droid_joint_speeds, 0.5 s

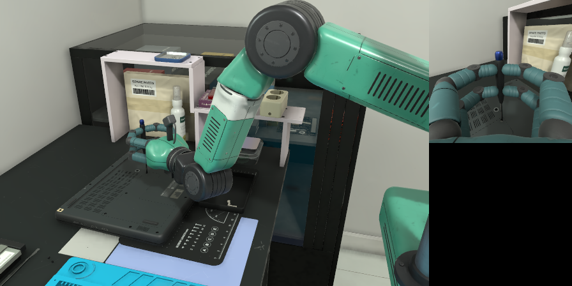R joints -81 65 97 27 -74 82, 286 697 907, 58 82 1, 82 -58 0, 5, tips 19 -11 130, 18 10 130, -18 10 130, -18 -11 130. Torso joints 758. Camera -444 314 1280, 87 24 -44, 27 -96 0

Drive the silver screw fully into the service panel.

[-0.22, 0.15, -0.50, 0.96, -0.01, -0.53, 1.00, 0.000, 0.000, 0.000, 0.000, 0.000, 0.000, 0.000, 0.000, 0.000, 0.000, 0.000, 0.000, 0.000]
